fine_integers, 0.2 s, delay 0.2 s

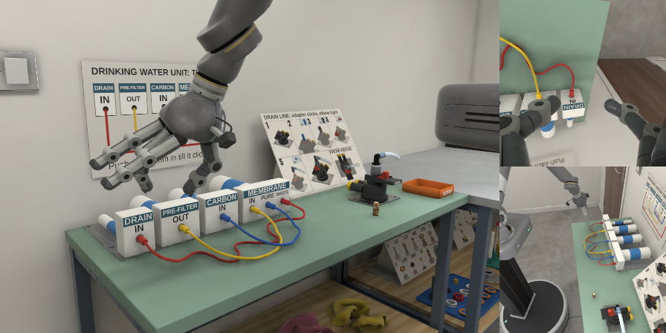R 407 505 183, 25 35 -90, -36 90 25, 65, tips 0 -45 172, 30 125 157, 0 43 173, -30 125 157. Camera -271 606 356, 92 -34 -21, -35 -94 -1
40687,50536,18292,-4573,27593,4452,6496,0,-4521,17151,3034,12484,15679,0,4306,17344,-3034,12478,15668

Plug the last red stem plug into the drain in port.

done
